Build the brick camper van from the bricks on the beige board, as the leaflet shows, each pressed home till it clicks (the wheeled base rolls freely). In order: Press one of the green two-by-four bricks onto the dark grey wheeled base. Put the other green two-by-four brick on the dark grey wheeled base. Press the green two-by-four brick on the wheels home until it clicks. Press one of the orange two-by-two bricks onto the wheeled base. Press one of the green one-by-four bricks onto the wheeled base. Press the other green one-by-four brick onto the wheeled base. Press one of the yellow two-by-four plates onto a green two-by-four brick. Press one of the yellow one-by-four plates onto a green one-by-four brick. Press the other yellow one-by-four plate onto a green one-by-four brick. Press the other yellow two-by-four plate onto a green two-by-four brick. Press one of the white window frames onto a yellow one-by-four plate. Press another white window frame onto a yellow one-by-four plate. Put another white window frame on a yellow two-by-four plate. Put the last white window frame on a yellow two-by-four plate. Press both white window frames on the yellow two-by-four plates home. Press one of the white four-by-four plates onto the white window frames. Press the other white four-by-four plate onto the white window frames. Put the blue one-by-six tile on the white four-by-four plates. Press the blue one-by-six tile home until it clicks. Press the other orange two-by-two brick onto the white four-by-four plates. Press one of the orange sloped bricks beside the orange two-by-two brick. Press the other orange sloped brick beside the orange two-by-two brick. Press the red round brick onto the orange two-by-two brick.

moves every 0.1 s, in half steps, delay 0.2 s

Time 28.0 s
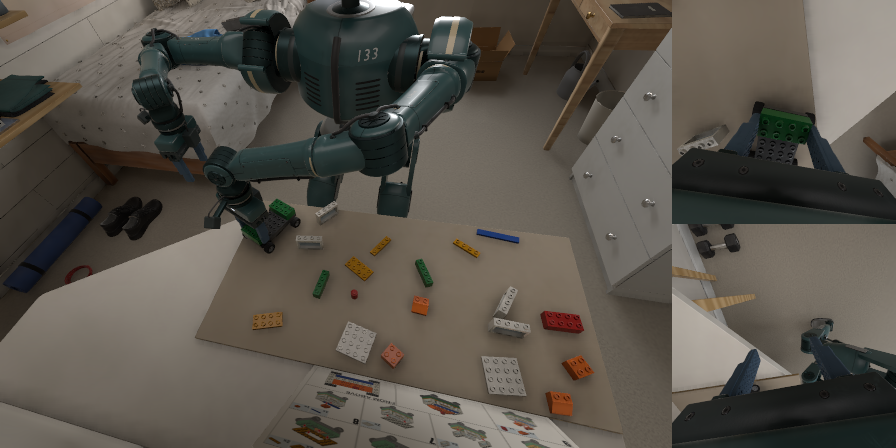C552 R396634405500600500518499598070e372585476 L436650361499600499421500561063e509579351

L500516500501500502500
L501526502
L501536502
L501538502
L501536502
L502524503502502499500
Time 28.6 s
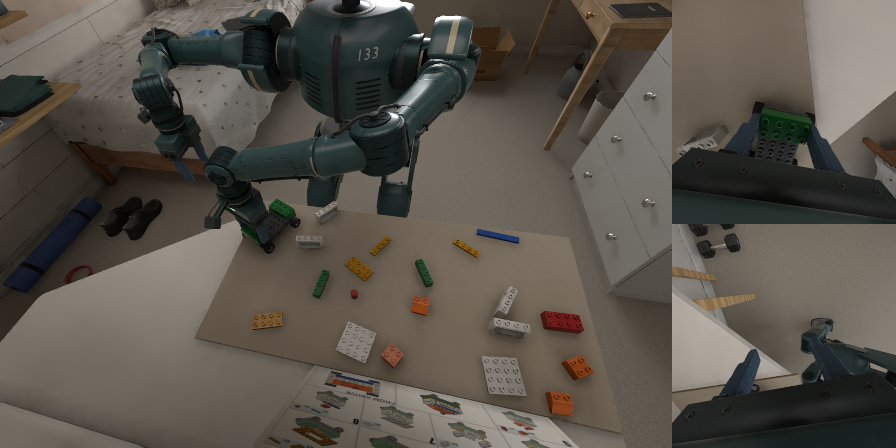C552 R396634406500600500518500598070e372585476 L436650361498600498420500561063e510579351

L502512503
L501510502
hold
hold
hold
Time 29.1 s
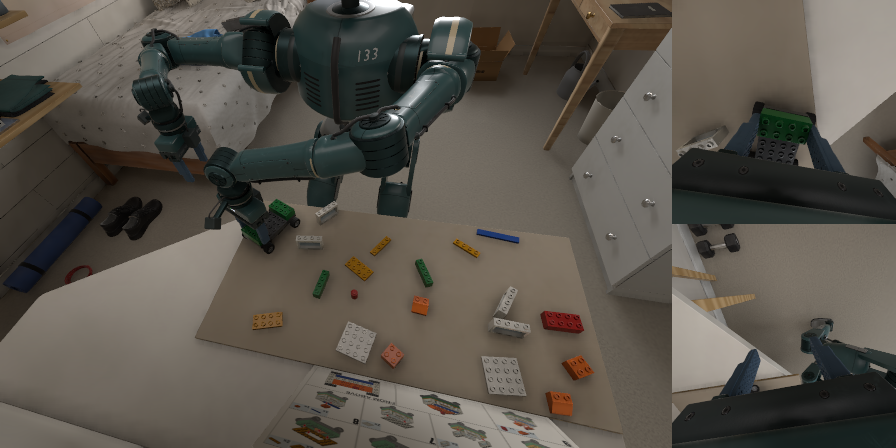C552 R396634405501600501518499598070e372586476 L436651361499600499421500561063e510580351

L501506502500500500510
hold
hold
hold
L500496500
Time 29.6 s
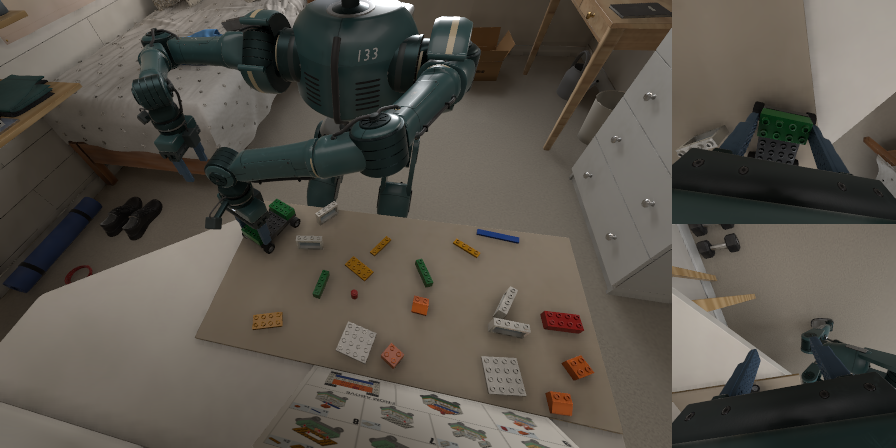C552 R396634405501600500518499598070e372585476 L437651361499600499421500561073e510580351

L499476498502500499500
L501458497
L508466493
L518484487
L532496472
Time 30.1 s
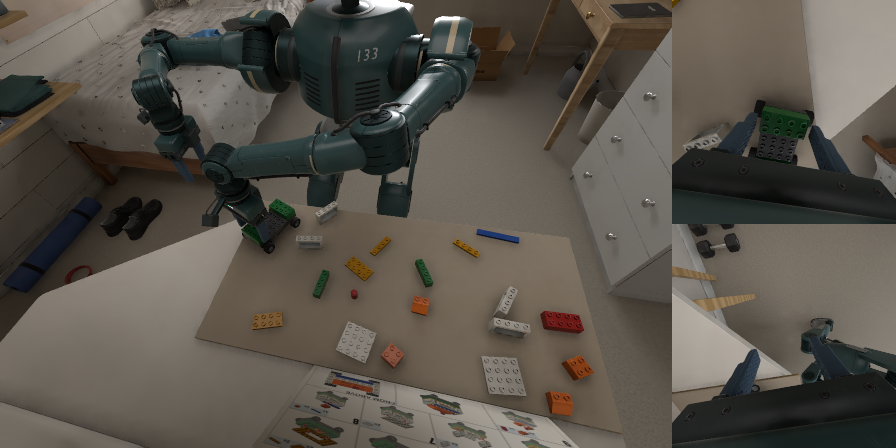C552 R396634405501600501518499598070e372585476 L437646361499600499421500561073e510577351

L544502463
L532510475
L509516492
L500522500
L500526500
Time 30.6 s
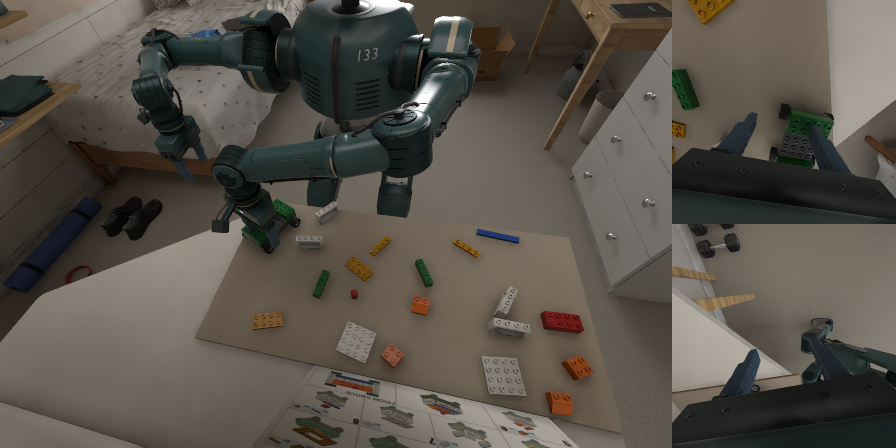C552 R396634405501600501518499598070e372585476 L445645354499600500421499561073e518576346

L501528502
L501522502
L501512502
L501502502
hold
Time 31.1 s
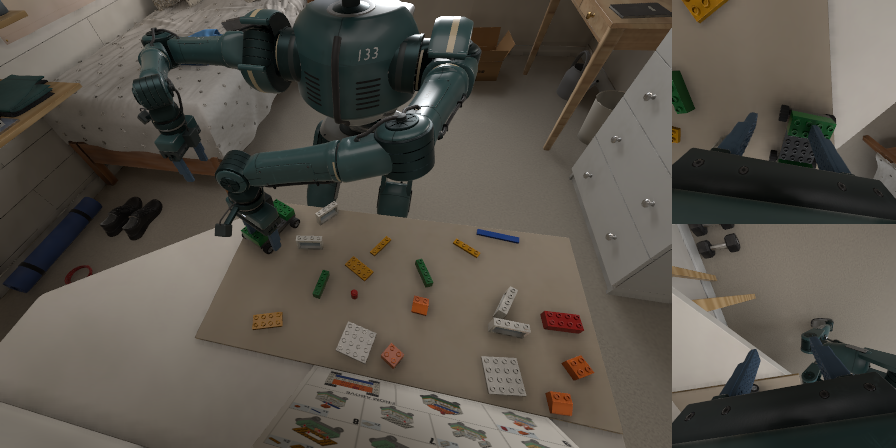C552 R396634405500600500518500598070e372585476 L444647354497600500421498561072e519577346

L500502500
hold
hold
L503492498
L509482492499498498500
